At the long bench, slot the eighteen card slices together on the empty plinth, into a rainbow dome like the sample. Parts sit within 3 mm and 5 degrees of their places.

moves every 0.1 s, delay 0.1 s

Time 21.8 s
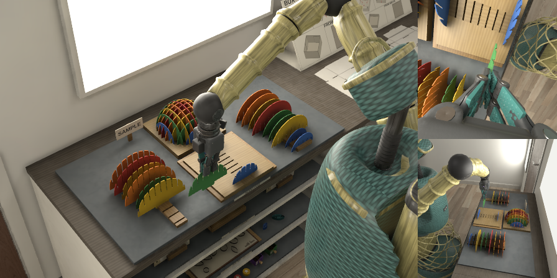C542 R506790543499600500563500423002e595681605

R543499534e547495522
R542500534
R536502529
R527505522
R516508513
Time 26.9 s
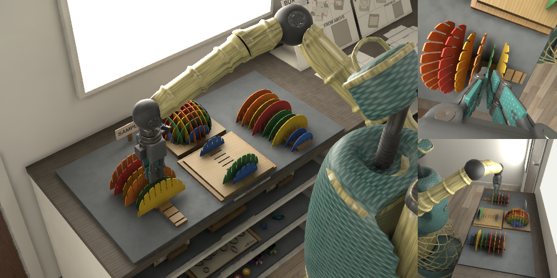C542 R460793536500600500563500423010e561697589

R500500500
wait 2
R500503500
R500507500
R500512499
R500514499
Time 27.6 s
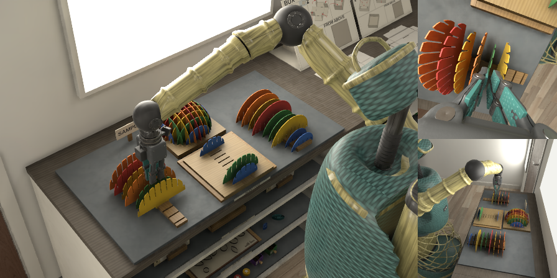C542 R460794537500600500563500423010e561697589

R501513499
R501509499
R501505500
hold
hold
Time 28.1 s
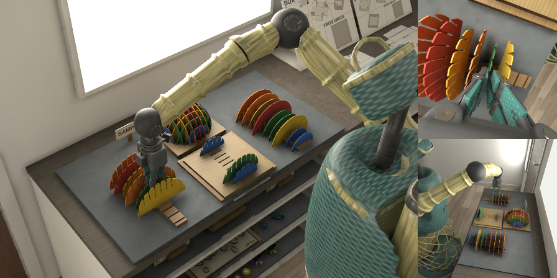C542 R460800536500600500563500423010e559700589

R500499500500500500490
hold
hold
hold
R500499500
R500493500
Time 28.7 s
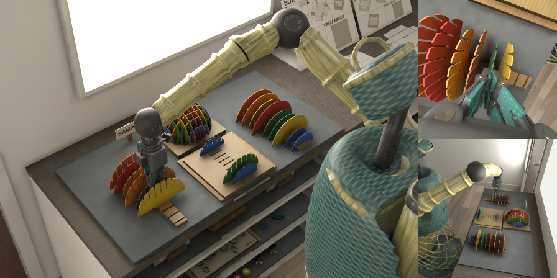C542 R460800536500600500563500423001e559700589

R501487501
R507484505
R514484511
R525484521e526485517
R533484530e535483524
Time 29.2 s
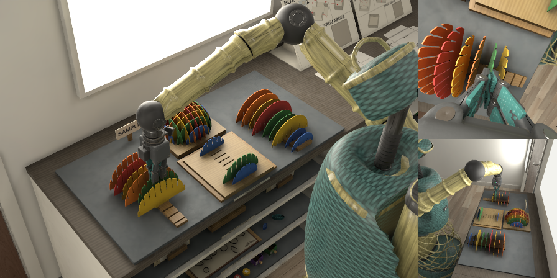C542 R464793540499600500563501423002e567694594

R537486536e540486529
R537490540e541490530
R535495543e540494530
R534498545e540497529
R535501544e540499528
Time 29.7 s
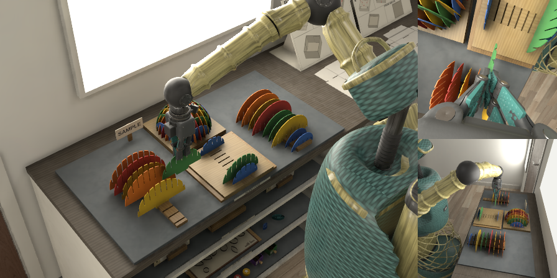C542 R482788558499600500563501423002e584689606

R536502542e541500526
R537503540e542500524
R537504536e541501522
R531506528e533502517
R522508518e522502511
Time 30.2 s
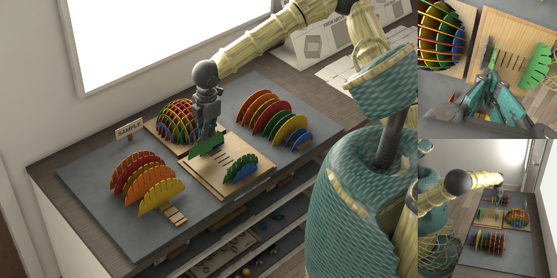C542 R501789580499600500563501423002e607690620

R511510509500500499500e509503506
R503510503
R500507500
hold
hold
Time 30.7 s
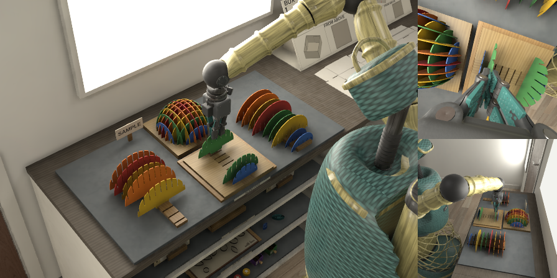C542 R507793585500600500563500423002e612691624

hold
hold
R500502499
R499504499
R499505499
R500506500
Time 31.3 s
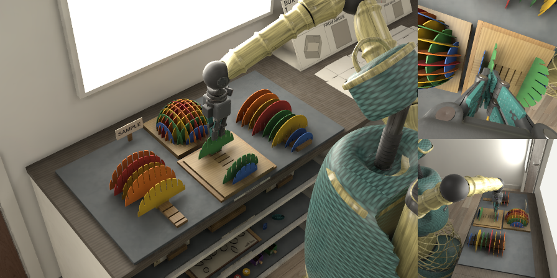C542 R507795585500600500563500423002e612692624

R500506500
R500505500
R500505500
R500505500500500500510
R500503500
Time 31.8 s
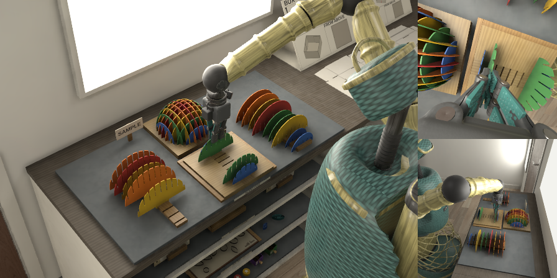C542 R507798585500600500563500423002e611693624

R500501500500500500503
hold
hold
hold
hold
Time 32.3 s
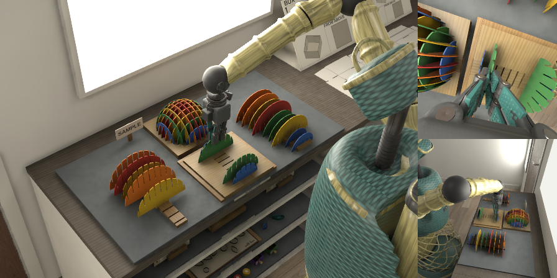C542 R507798585500600500563500423006e610693624

hold
R500493500
R499486499500500500504
R496483496
R490483491
R478485481
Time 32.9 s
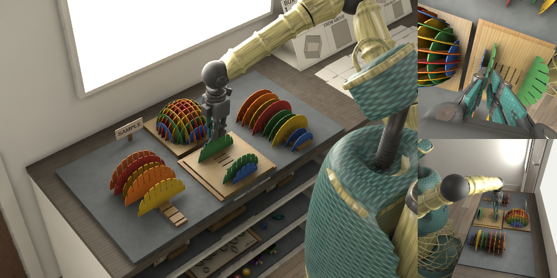C542 R506793584500600500563500423009e611692623

R469487471
R466491462
R467492457
R471494454e464493471
R475497451
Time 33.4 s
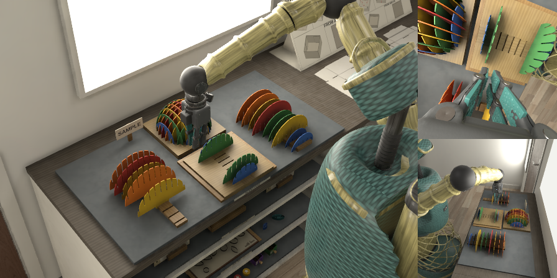C542 R489787563500600500563500423009e591688610

R475499450
R473499452500500501500
R469500455
R466500458
R467501465e468507471
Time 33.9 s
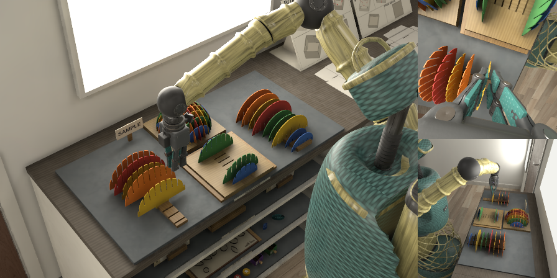C542 R475786540500600500563500423009e576689597

R473503474e474507476
R483506485
R493509494
R498506500
hold
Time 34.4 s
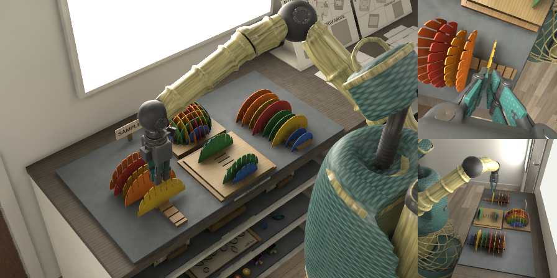C542 R464789531500600500563500423009e563693587

hold
hold
R501504500
R501508500
R500512500
R500514500
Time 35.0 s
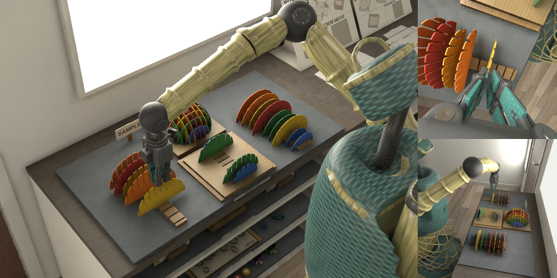C542 R465791531500600500563500423009e563693587

R501513499
R501510499
hold
hold
R500500500500500500490
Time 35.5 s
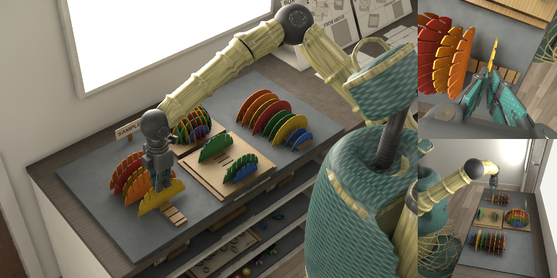C542 R465797530500600500563500423009e561696588

hold
hold
hold
R500499499
R500493499
R501487501
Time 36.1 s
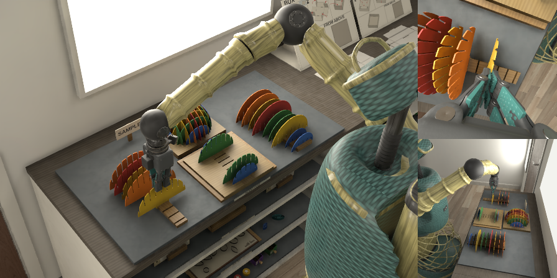C542 R465797530500600500563500423001e561696588

R507484506
R515485512
R527487521e527484517
R537488527
R545490528
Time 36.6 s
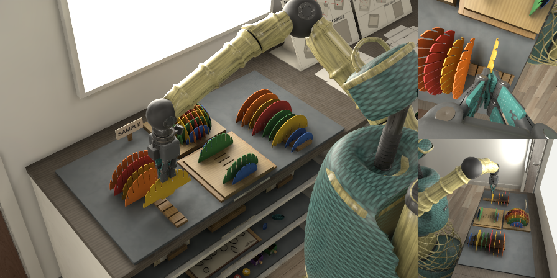C542 R473789537499600500563501423002e574688595

R548493527
R550496523
R552498520e544486520
R552499521
R551499523
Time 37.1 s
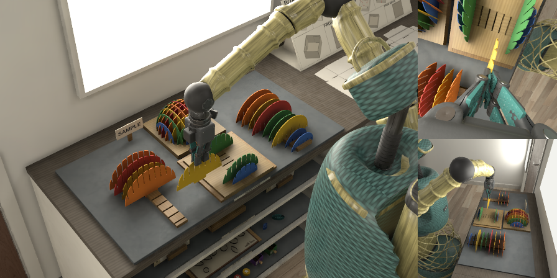C542 R497786549499600500563501423002e593682606

R548500527
R544500529
R534503525
R523506518
R511509509
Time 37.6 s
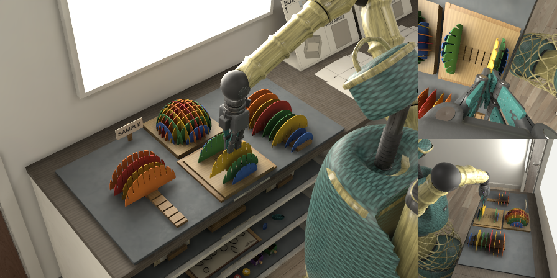C542 R521786562499600500563501423002e617681617

R503510503
R500507500
hold
hold
R500500500
R500502500
